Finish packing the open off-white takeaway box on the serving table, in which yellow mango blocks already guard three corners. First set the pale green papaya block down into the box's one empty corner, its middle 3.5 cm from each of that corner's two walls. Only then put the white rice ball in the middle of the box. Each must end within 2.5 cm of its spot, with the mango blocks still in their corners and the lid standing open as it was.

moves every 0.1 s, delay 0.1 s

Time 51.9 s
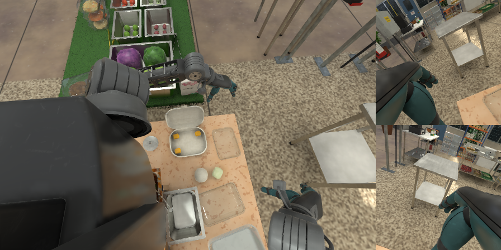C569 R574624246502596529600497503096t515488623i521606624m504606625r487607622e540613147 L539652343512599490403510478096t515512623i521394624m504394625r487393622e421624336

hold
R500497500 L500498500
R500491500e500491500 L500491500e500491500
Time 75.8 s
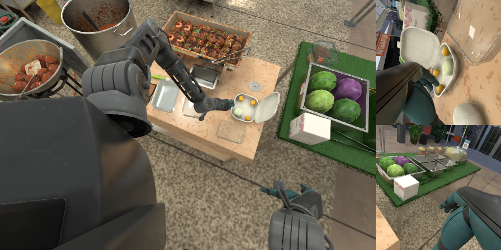C569 R574623246502596529600497503096t515488623i521606624m504606625r487607622e540613147 L550702362512575565402500518087t515505624i521402625m504402625r487402622e468600371

L493501502
hold
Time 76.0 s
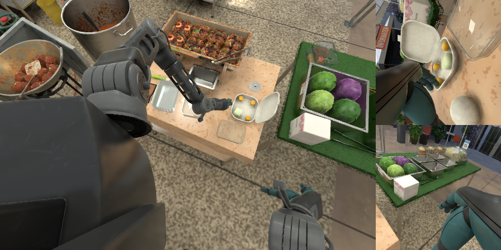C569 R574623246502596529600497503096t515488623i521606624m504606625r487607622e540613147 L548702363509575566401500513087t515505624i521402625m504402625r487402622e467600371

hold
hold
L500505502
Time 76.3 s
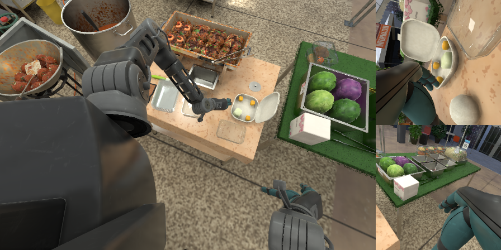C569 R574623246503596529600497503096t515488623i521606624m504606625r487607622e540613147 L547702363508574566401500512087t515505624i521402625m504402625r487402622e467600371

L500510504
L500518507
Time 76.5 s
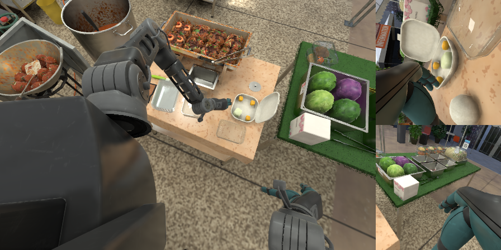C569 R574623246503596529600497503096t515488623i521606624m504606625r487607622e540613147 L547703363508574566401500512087t515505624i521402625m504402625r487402622e467600371

L500522509
L500525510
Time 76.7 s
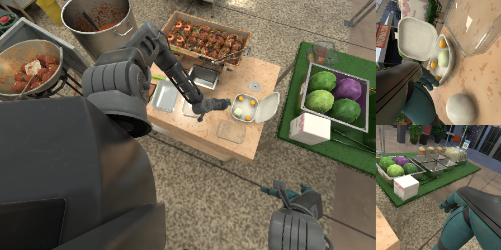C569 R574623246503596529600497503096t515488623i521606624m504606625r487607622e540613147 L547706365508574566401500512087t515505624i521402625m504402625r487402622e467602370

L501525509
L501523508
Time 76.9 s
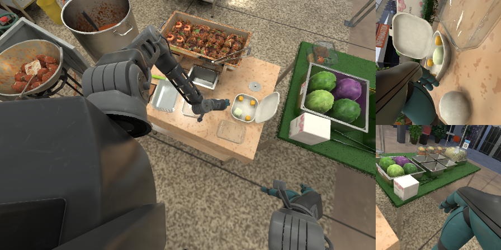C569 R574623246503596529600497503096t515488623i521606624m504606625r487607622e540613147 L547711367508574566401500512087t515505624i521402625m504402625r487402622e467605369

L501519506
L501513504
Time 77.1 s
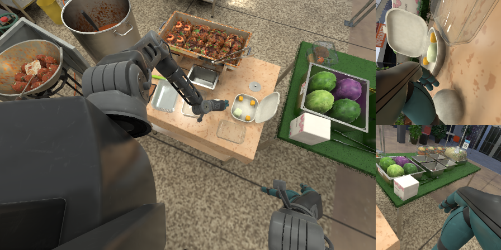C569 R574623246503596529600497503096t515488623i521606624m504606625r487607622e540613147 L548716368508574566401500512087t515505624i521402625m504402625r487402622e468609367

L501508502
L500504501
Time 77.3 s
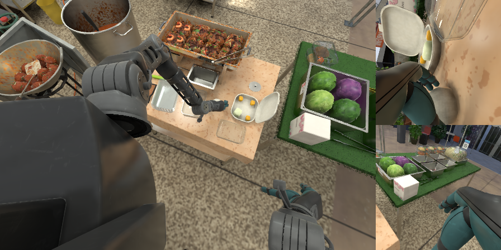C569 R574623246503596529600497503096t515488623i521606624m504606625r487607622e540613147 L548719369508574566401500512087t515505624i521402625m504402625r487402622e468611366

hold
hold
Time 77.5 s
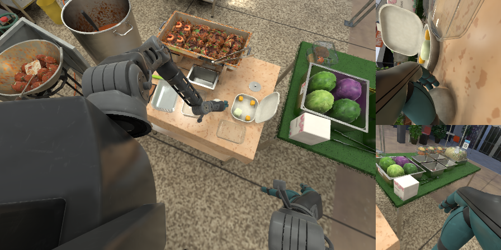C569 R574623246503596529600497503096t515488623i521606624m504606625r487607622e540613147 L548720369508574566401500512087t515505624i521402625m504402625r487402622e469611365

hold
hold
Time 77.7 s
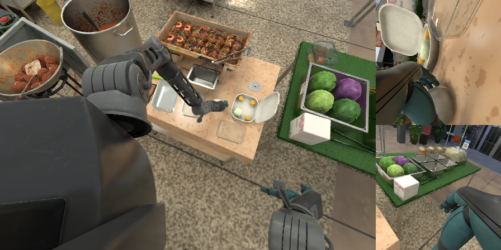C569 R574623246503596529600497503096t515488623i521606624m504606625r487607622e540613147 L548720370508574566401500512087t515505624i521402625m504402625r487402622e469611365

Lt500488500i500512500m500512500r500512500
hold
Lt500489500i500512500m500512500r500512500
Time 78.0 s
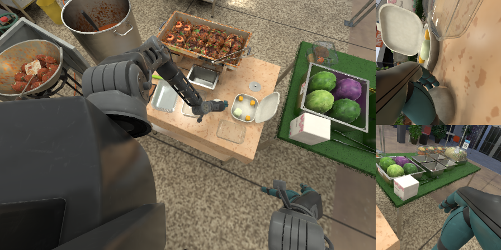C569 R574623246503596529600497503096t515488623i521606624m504606625r487607622e540613147 L548720370508574566401500512082t515502625i521405626m504405625r487404622e469611365

Lt500490500i500512500m500498500r500512500
Lt500498500i500501500m500501500r500505500
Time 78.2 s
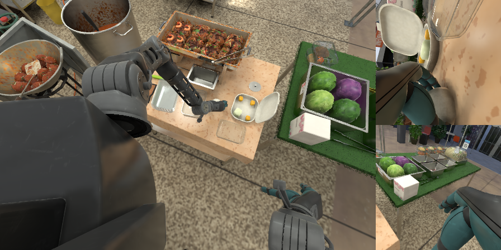C569 R574623246503596529600497503096t515488623i521606624m504606625r487607622e540613147 L548720370508574566401500512066t515494625i521414625m504413625r487413622e469611365

Lt500491500i500503500m500503500
Lt501483499i499507500m500506500
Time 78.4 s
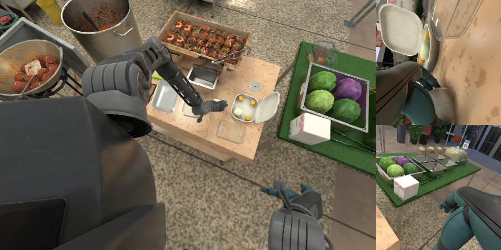C569 R574623246503596529600497503096t515488623i521606624m504606625r487607622e540613147 L548720370508574566401500512065t515494625i521416626m504411625r487420622e469611365

Lt501481499i499510500m500506500
Lt500481498i499512499m500507499r500501500
Li500513499m501508499r500502500
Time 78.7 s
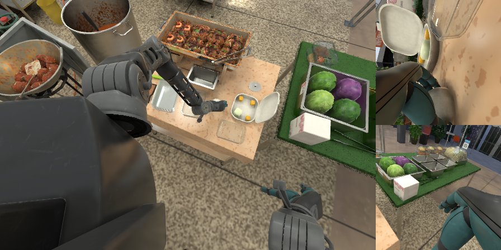C569 R574624246503596529600497503096t515488623i521606624m504606625r487607622e540613147 L548720370508574566401500512062t516491625i521415626m504413625r487419622e469611365

Lt500482498m501508499
hold
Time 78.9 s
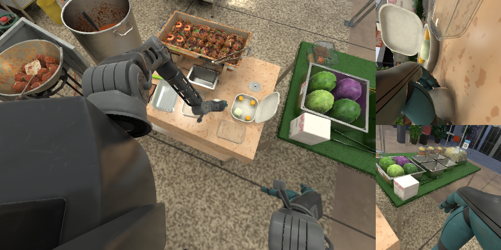C569 R574623246503596529600497503096t515488623i521606624m504606625r487607622e540613147 L548720370508574566401500513061t515490625i521416626m504414625r487419622e469611365

hold
L501492499
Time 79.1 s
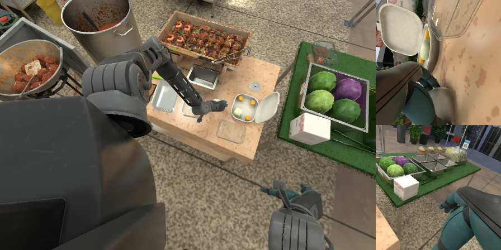C569 R574623246503596529600497503096t515488623i521606624m504606625r487607622e540613147 L548720370508574566401500512060t515490625i521416626m504414625r487420622e469611365

L502483499
L507470500501506500500
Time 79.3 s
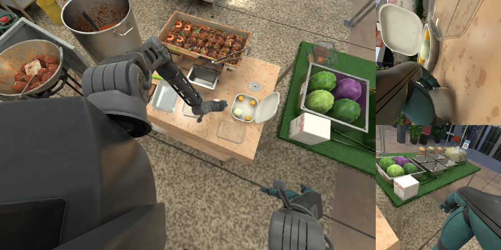C569 R574623246503596529600497503096t515488623i521606624m504606625r487607622e540613147 L548719369508575566401500513060t515490625i522416626m504414625r487420622e468611365

L513463499500512500500
L521462499500516500500
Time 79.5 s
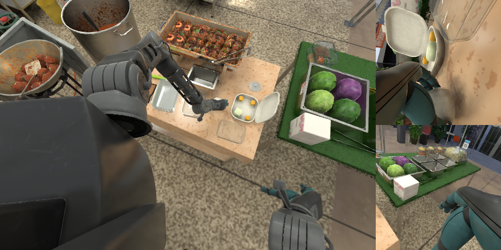C569 R574623246503596529600497503096t515488623i521606624m504606625r487607622e540613147 L549714369510574566401500515060t515490625i522416626m504414625r487420622e468607368

L528467498500517500500
L535475496500518500500
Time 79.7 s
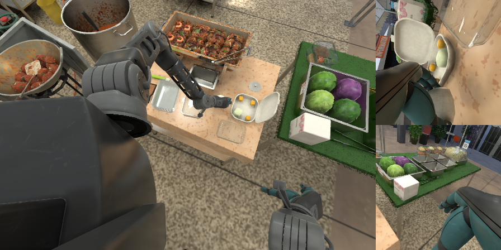C569 R574624246502596529600497503096t515488623i521606624m504606625r487607622e540613147 L553706369517574565403500526060t515490625i522416626m504414625r487420622e468600371

L539482495500518500500
L542490496500518500500
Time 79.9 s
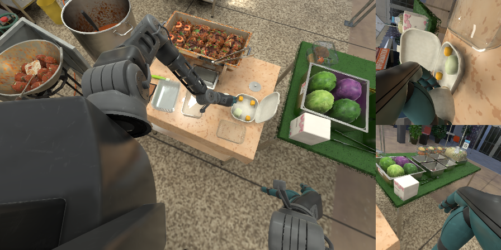C569 R574624246503596529600497503096t515488623i521606624m504606625r487607622e540613147 L560701368525574562407500537060t515490625i522416626m504414625r487420622e469597372

L543496496500518500500
L543503496500518500500
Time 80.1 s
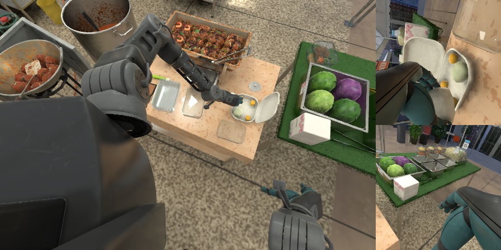C569 R574624246503596529600497503096t515488623i521606624m504606625r487607622e540613147 L568698367533574559413500549060t515490625i522416626m504414625r487420622e471598372

L541508496500518500500
L537513497500517500500t502482498
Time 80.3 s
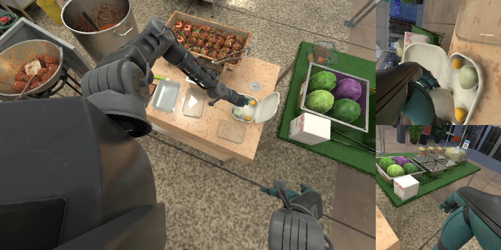C569 R574624246503596529600497503096t515488623i521606624m504606625r487607622e540613147 L577699366540574554419500559060t515490625i522416626m504414625r487420622e475601370

L532516497500515500500
L521516498500511500500
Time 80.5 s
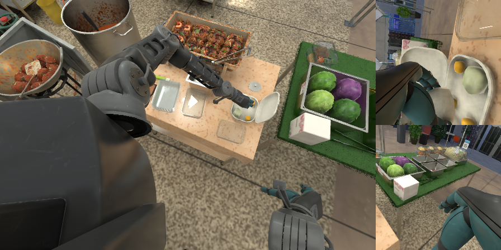C569 R574623246503596529600496503096t515488623i521606624m504606625r487607622e540613147 L585701365546574549427500569060t515490625i522416626m504414625r487420622e479605367

L511513499500507500500
L503507501
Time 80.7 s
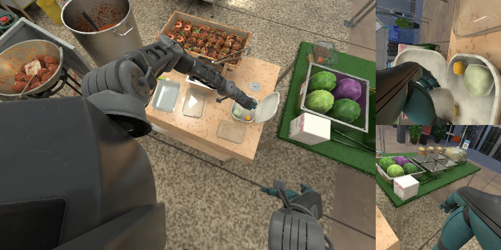C569 R574623246503596529600496503096t515488623i521606624m504606625r487607622e540613147 L591705364550574545434500575060t516490625i522416626m504414625r487420622e481612363

hold
L500500500
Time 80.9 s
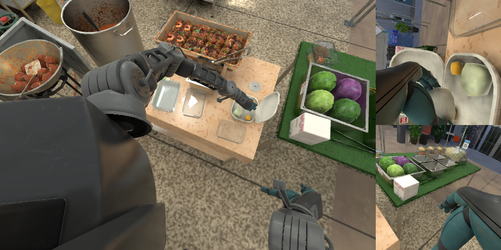C569 R574623246503596529600497503096t515488623i521606624m504606625r487607622e540613147 L592707364551574543436500577060t516490625i522416626m504414625r487420622e482614361

hold
hold
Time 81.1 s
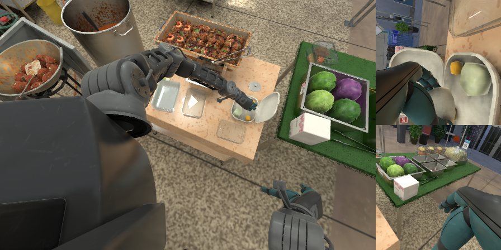C569 R574623246503596529600497503096t515488623i521606624m504606625r487607622e540613147 L592707364551574543436500577060t516490625i522416626m504414625r487420622e482615361

L500505500
L499511500499500500500
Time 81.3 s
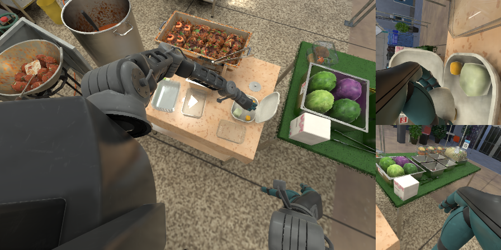C569 R574623246502596529600497503096t515488623i521606624m504606625r487607622e540613147 L591707364551574543436500577060t516490625i522416626m504414625r487420622e482615361

L498519499
L498522499
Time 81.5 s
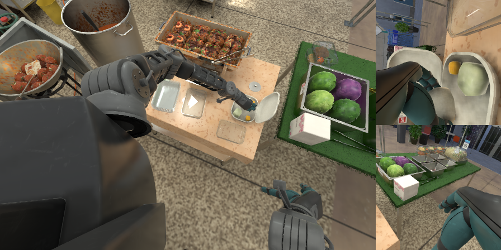C569 R574623246503596529600497503096t515488623i521606624m504606625r487607622e540613147 L592709364551574543436500577060t516490625i522416626m504414625r487420622e481617359

L499522500
L499518500
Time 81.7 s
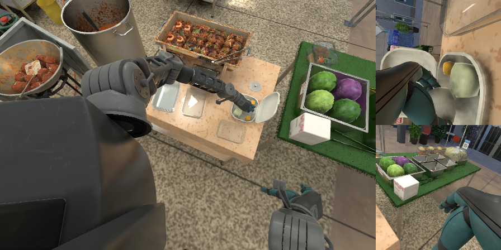C569 R574624246502596529600497503096t515488623i521606624m504606625r487607622e540613147 L591713364551575543436500577060t516490625i522416626m504414625r487420622e482621356

L499513500t500483498
L499508500
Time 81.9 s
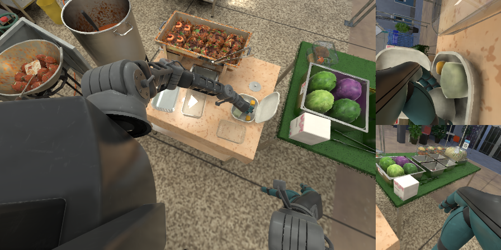C569 R574624246502596529600497503096t515488623i521606624m504606625r487607622e540613147 L591717364551575543436500577060t516490625i522416626m504414625r487420622e482625352

L500504500
hold
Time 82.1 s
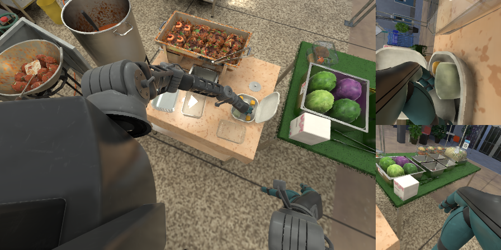C569 R574624246503596529600497503096t515488623i521606624m504606625r487607622e540613147 L591719364551575543436500577060t516490624i522416626m504414625r487420622e482627350

hold
hold
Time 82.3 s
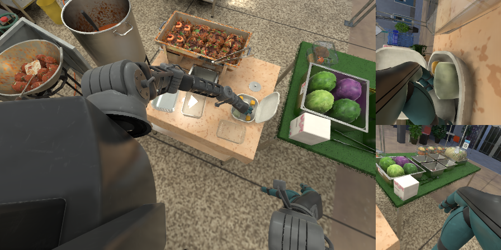C569 R574624246503596529600497503096t515488623i521606624m504606625r487607622e540613147 L591719364551574543436501577062t516492625i522416626m504414625r487420622e483627350

Lt500491500i500506500m500503500
Lt501500500i501500500m500501500
Lt500502500i500498500m500498500r500498500
Lt500504500i500496500m500496500r500495500
Lt500506500i499493500m500493500r500488500
Lt499506500m500494500
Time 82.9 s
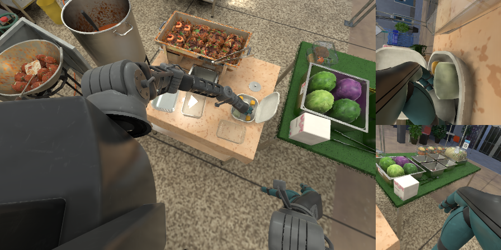C569 R574624246503596529600497503096t515488623i521606624m504606625r487607622e540613147 L591719364551574543436500577067t516494625i522413626m504411625r487417622e483627350

Lt499503500m500498500
Lm500501500
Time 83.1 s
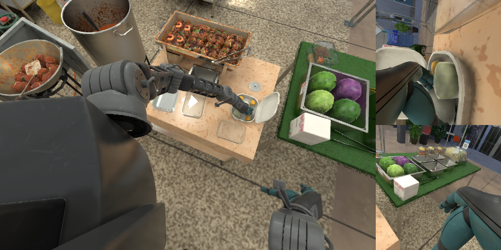C569 R574624246503596529600497503096t515488623i521606624m504606625r487607622e540613147 L591719364551574543436500577075t516498625i521409626m504407625r487409622e483627350

L500496500
L501488501
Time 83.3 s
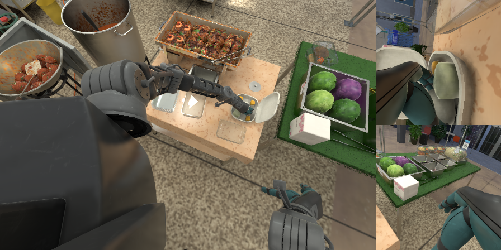C569 R574623246503596529600497503096t515488623i521606624m504606625r487607622e540613147 L591719364551574543436500577075t515498625i521408626m504408625r487408622e483627350

L501475501
L500459500
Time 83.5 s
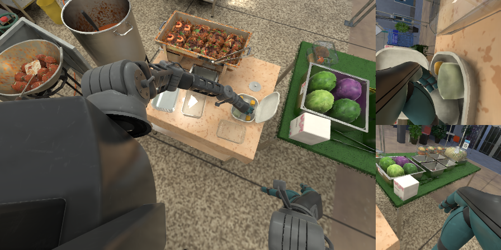C569 R574623246502596529600497503096t515488623i521606624m504606625r487607622e540613147 L591716364551574543436500576075t515498625i521408626m504408625r487408622e482626352

L495451498
L489449496
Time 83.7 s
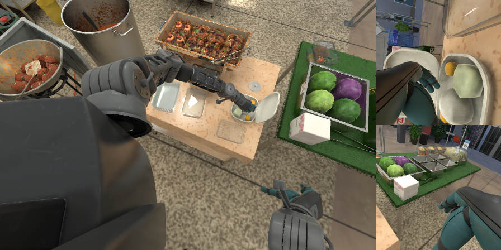C569 R574623246503596529600497503096t515488623i521606624m504606625r487607622e540613147 L591707364551574543435500576075t515498625i521408626m504408625r487408622e481619358

L479454492
L470460489
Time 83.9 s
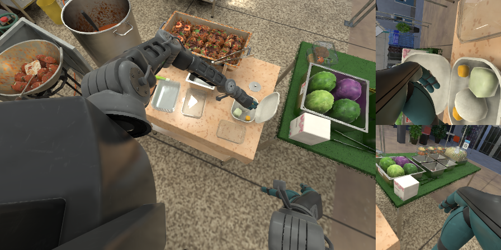C569 R574624246503596529600497503096t515488623i521606624m504606625r487607622e540613147 L588697363551574543435500576075t515498625i521408626m504408625r487408622e480607366

L464467487e476458518
L464473486e475468512
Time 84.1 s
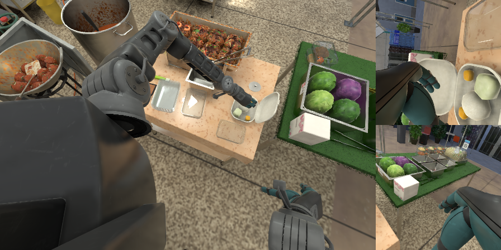C569 R574623246503596529600497503096t515488623i521606624m504606625r487607622e540613147 L581690361551574543435500576075t515498625i521408626m504408625r487408622e477595372

L470480487e480474508
L480486491500501500500
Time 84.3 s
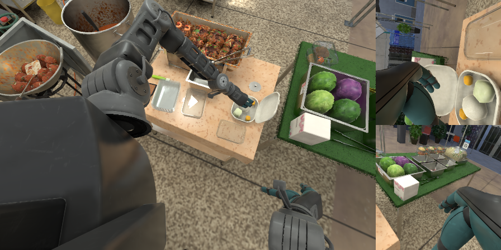C569 R574624246502596529600497503096t515488623i521606624m504606625r487607622e540613147 L574685358551575543435500576075t515498625i521408626m504408625r487408622e472588375

L489492495
hold
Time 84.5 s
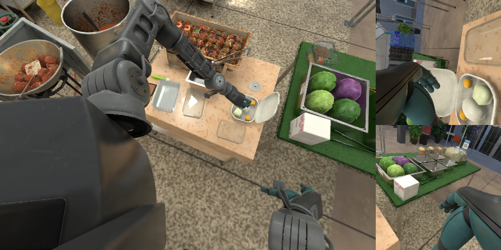C569 R574624246502596529600497503096t515488623i521606624m504606625r487607622e540613147 L571682357551575543436500577075t515498625i521408626m504408625r487408622e469584376

hold
hold
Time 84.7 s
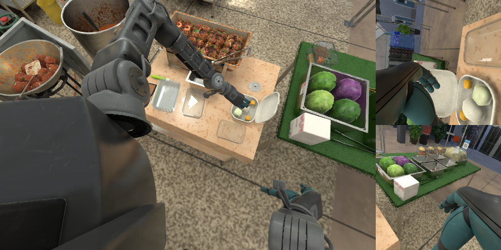C569 R574624246502596529600497503096t515488623i521606624m504606625r487607622e540613147 L570682356551575543436500577075t515498625i521408626m504408625r487408622e468583376

hold
hold
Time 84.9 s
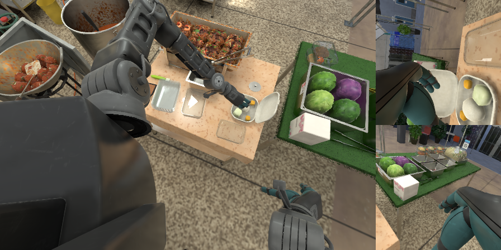C569 R574624246502596529600497503096t515488623i521606624m504606625r487607622e540613147 L570682356551575543436500577075t515498625i521408626m504408625r487408622e468583376

hold
hold
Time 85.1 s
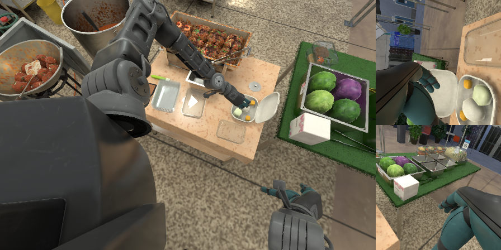C569 R574624246502596529600497503096t515488623i521606624m504606625r487607622e540613147 L570682356551575543436500577075t515498625i521408626m504408625r487408622e468583376

hold
hold
